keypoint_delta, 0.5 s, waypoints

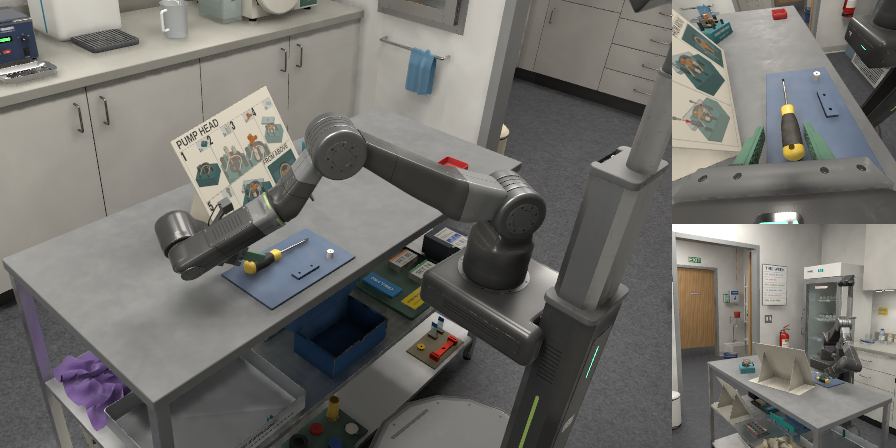R -145 843 1164, 58 57 58, 71 0 -70, 55. Base. Camera 901, 3 54 84, 100 -6 0

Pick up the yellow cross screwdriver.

R521521498490499506495500511 B500500500
